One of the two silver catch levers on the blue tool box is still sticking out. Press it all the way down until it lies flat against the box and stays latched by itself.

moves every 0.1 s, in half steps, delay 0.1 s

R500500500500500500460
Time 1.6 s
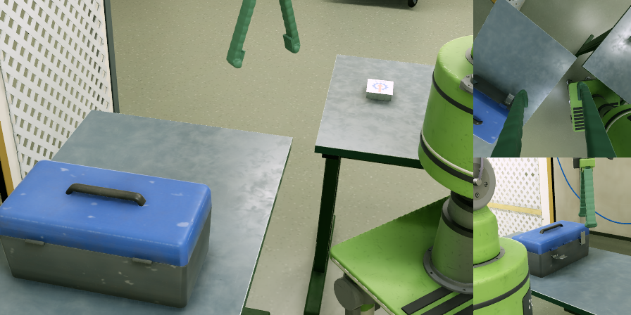C534 R519672611500600500585500553140e595530600

R491510495496496503460
R476528488491492510460
R458546481486486514500
R447558474481482519460
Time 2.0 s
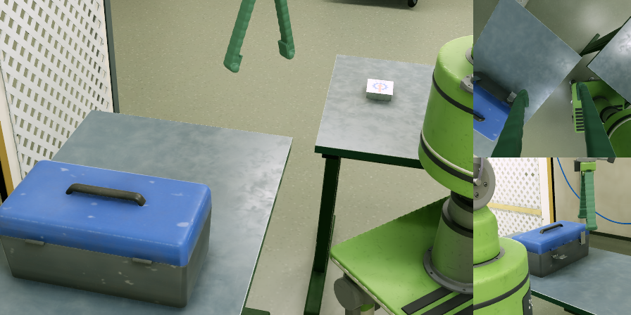C534 R516676609496600496582506557133e593532601

R442564471478480524460
R442568469476478526460
R442568469476478526460
R440570469478478526460
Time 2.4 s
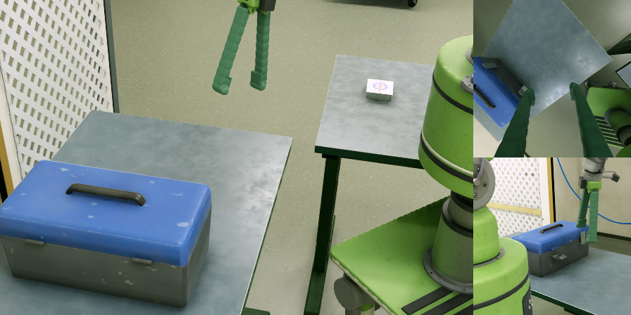C534 R504690603483596478570527566098e584539606

R442570469478478526460
R446570466476478526460
R447570464476478526460
R449572462476480526460
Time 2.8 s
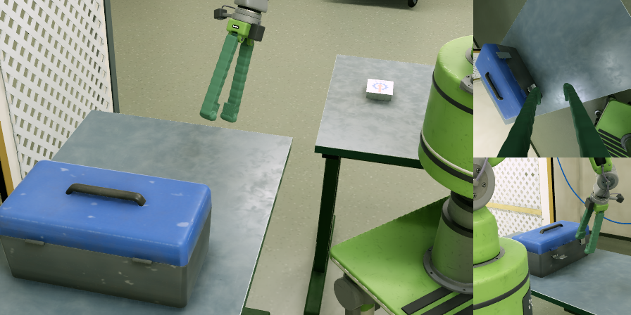C534 R492706596473587459552549570062e572554613

R451572461476480526460
R455574461476478526460
R463570460476480526461
R471566460480482524500
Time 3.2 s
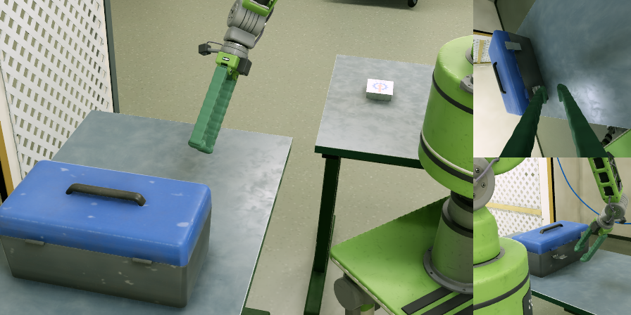C534 R482722587468574440531568567026e560577620

R478554467483486519500
R486542474487490516500
R493528483490494512500
hold
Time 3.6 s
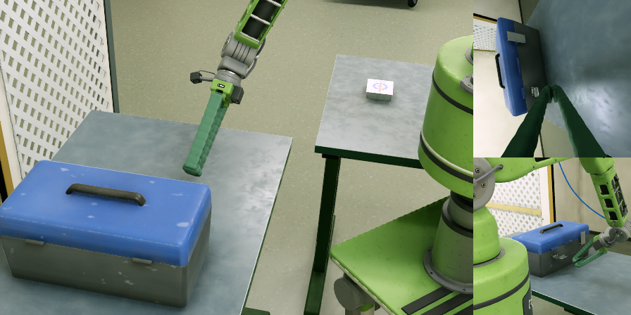C534 R478733581466562429515578561000e555598623

hold
hold
R500502498
R495512485
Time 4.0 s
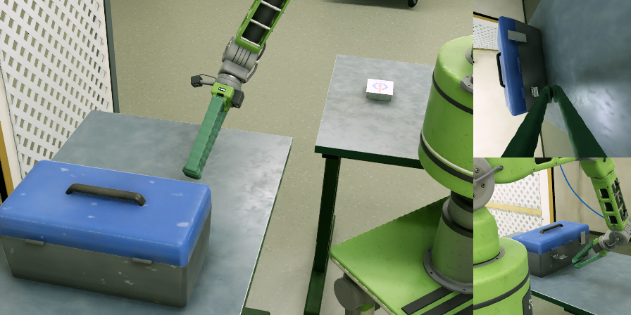C534 R478734580466561428514579560000e555601624

R493526469
R491534455
R488534449
R488526449
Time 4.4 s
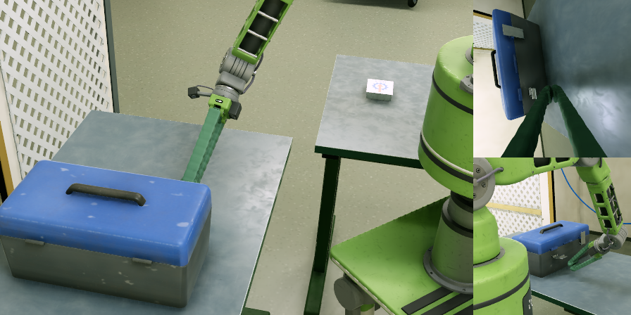C534 R476739573466560428514579560000e553606620

R490514453
R492488467
R495466481
R496454490
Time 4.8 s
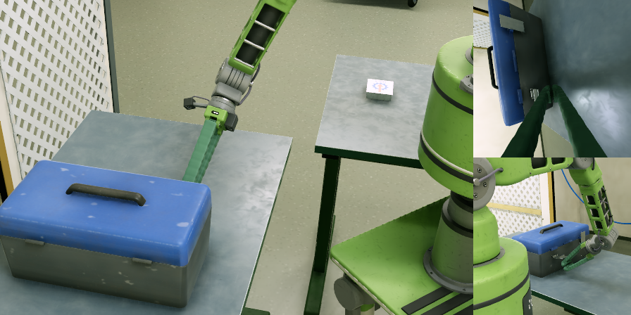C534 R474740564466561428514579560000e551608614

R499454492
R498454486
R497456480
R494464477
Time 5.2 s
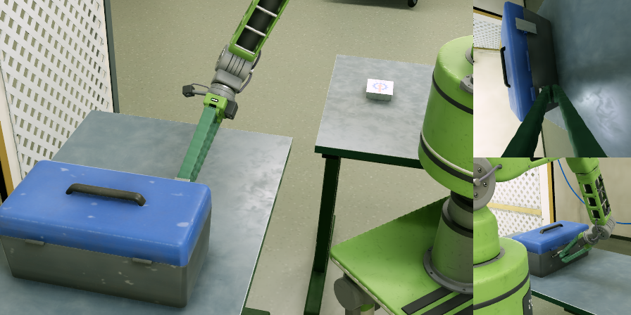C534 R474730562465561428514579560000e552598612

R494472475
R494478475
R494484475
R497490480
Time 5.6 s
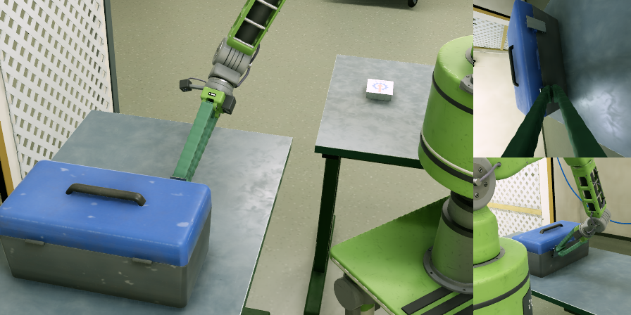C534 R472724556465561428514579560000e552593608

R498494486
hold
R500500498
hold
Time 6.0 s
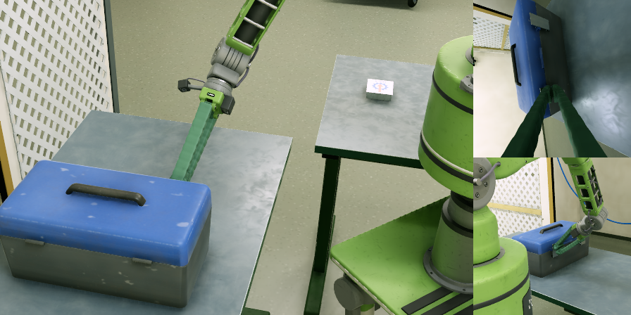C534 R472723554466561428514579560000e552592606

hold
R505494515500500500540
R508488535500500500540
R513478553500500500540
R518470560500500500540
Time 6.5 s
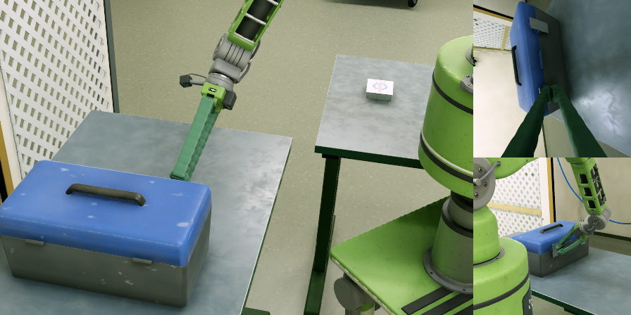C534 R473721559465561428514579560001e553590608

R521460563500500500540
R521452563500500500540
R522446559500498498540
R523444555500498498540
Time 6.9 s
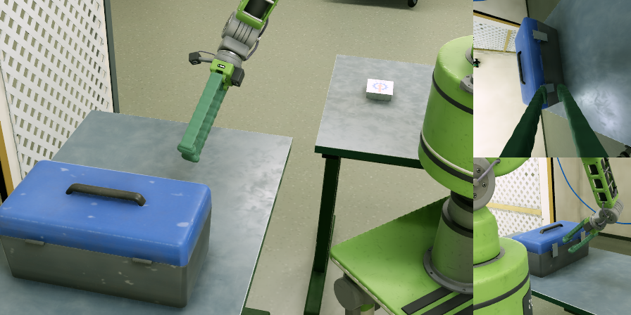C534 R477712572465560429514579560034e557582616

R522444547500498498540
R519446539500498500540
R513456530500500500540
R510468521500500498540
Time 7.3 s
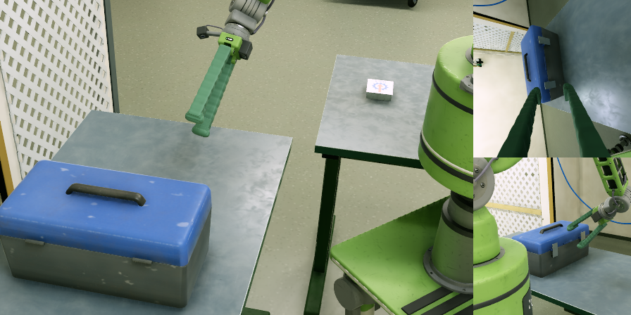C534 R482700582465561429513579560070e563572622

R506484511500498498540
R500494502500498500540
R500500498500500500540
R500500498500500500538
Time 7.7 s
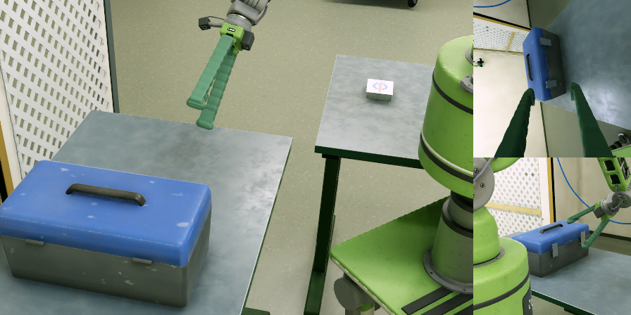C534 R483697584465561429514579560106e566569624

hold
hold
hold
hold
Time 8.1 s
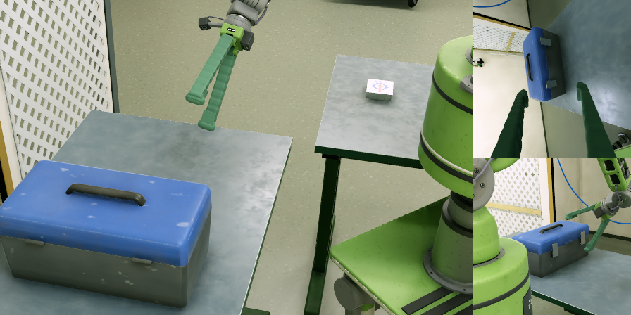C534 R483697584465561428514579560140e566569623

hold
hold
hold
hold
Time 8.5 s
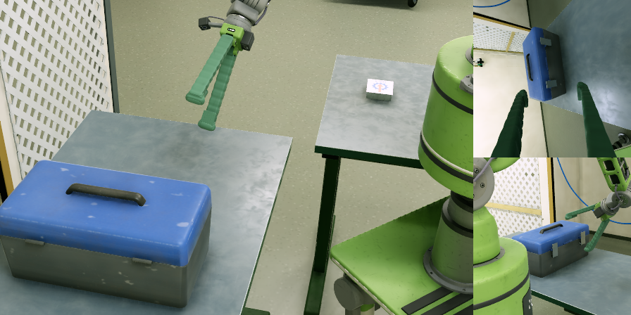C534 R483697584465561428514579560140e566569623

hold
hold
hold
hold
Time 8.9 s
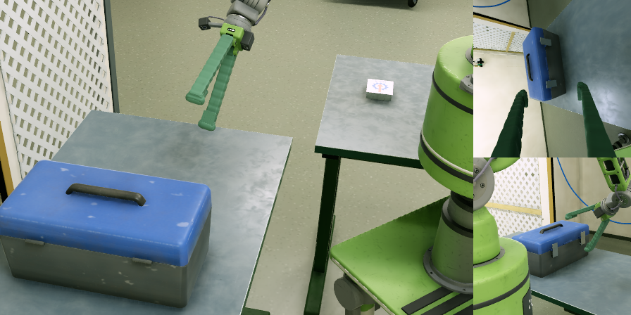C534 R483697584465561428514579560140e566569623

done
